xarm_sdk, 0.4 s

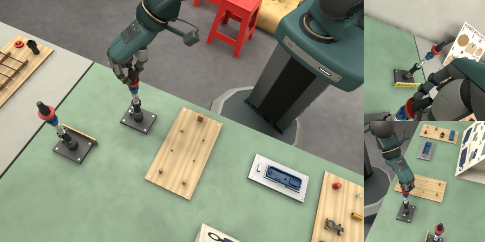R 645 -171 222, 0 0 -100, 95 -31 0, 2, tips 8 34 125, 23 59 125, 7 44 70. Camera 831 161 718, -35 -30 -89, -75 66 7
arm.set_servo_cartesian([644.7, -171.4, 221.9, -179.8, -0.1, 72.1])
arm.set_gripper_position(20)
arm.move_thumb(7.6, 34.3, 124.8)
arm.move_index(23.5, 58.7, 125.5)
arm.move_middle(6.8, 44.3, 70.0)

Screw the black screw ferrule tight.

arm.set_servo_cartesian([644.5, -171.3, 221.8, -179.8, -0.1, 72.1])
arm.set_gripper_position(79)
arm.move_thumb(6.7, 29.6, 124.4)
arm.move_index(24.3, 64.4, 125.4)
